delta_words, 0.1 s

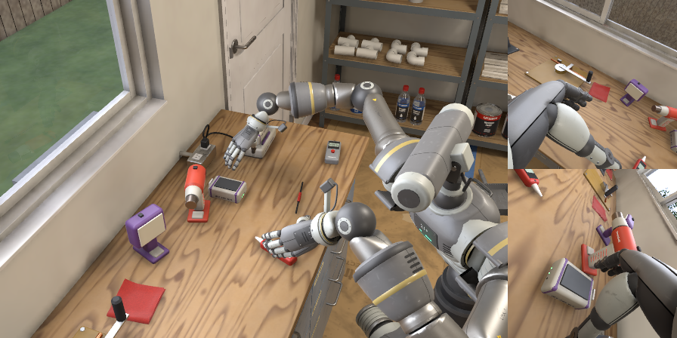R -64 1062 1417, -22 97 11, -59 -4 -81, 81, tips 13 -18 100, 17 93 102, 3 97 101, -11 97 98, -24 94 81. L 48 807 830, -15 60 78, 90 -24 36, 81, tips 13 10 103, 18 -89 104, 3 -89 105, -11 -90 102, -24 -88 86. Camera 1179, -2 61 79, 100 3 0

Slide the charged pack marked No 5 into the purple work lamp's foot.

R left 5 down 5 near 27 tipaway 2 ccw 8 tipleft 2t500499500i500503498m500500501r500500500l500500500 L left 16 down 10 near 5 tipaway 4 ccw 1 tipleft 1
